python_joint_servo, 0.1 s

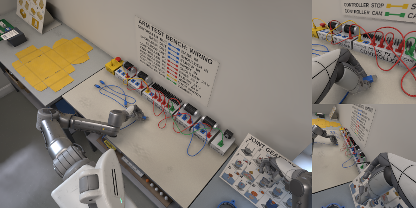R joints 45 68 -5 106 110 -93 6, 562 -330 1121, -25 23 -94, 68 74 0, 10, tips 17 32 122, 18 70 124, 6 47 80, -11 43 71. L joints 10 72 -42 125 6 -56 129, 573 363 823, 41 -42 -81, -72 -70 0, 2, tips 17 -39 134, 17 -65 136, 7 -49 67, -11 -47 59. Torso joints 674. Base. Camera 11 -274 2058, 44 42 -79, 69 -73 0
right.servo_j([0.792, 1.190, -0.087, 1.852, 1.917, -1.627, 0.109])
right.gripper.move(0.010)
right.move_thumb(0.017, 0.032, 0.122)
right.move_index(0.018, 0.070, 0.124)
right.move_middle(0.006, 0.047, 0.080)
right.move_ring(-0.011, 0.043, 0.071)
left.servo_j([0.176, 1.249, -0.740, 2.177, 0.097, -0.973, 2.252])
left.gripper.move(0.002)
left.move_thumb(0.017, -0.039, 0.134)
left.move_index(0.017, -0.065, 0.136)
left.move_middle(0.007, -0.049, 0.067)
left.move_ring(-0.011, -0.047, 0.059)
torso.move(0.674)
base.move(0.000, 0.000, 0.000)

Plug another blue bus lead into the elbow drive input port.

right.move_index(0.018, 0.069, 0.124)
right.move_middle(0.006, 0.047, 0.081)
left.servo_j([0.179, 1.247, -0.741, 2.175, 0.099, -0.973, 2.251])
left.gripper.move(0.000)
left.move_thumb(0.020, -0.056, 0.128)
left.move_index(0.020, -0.046, 0.128)
left.move_middle(0.007, -0.049, 0.068)
left.move_ring(-0.011, -0.047, 0.060)
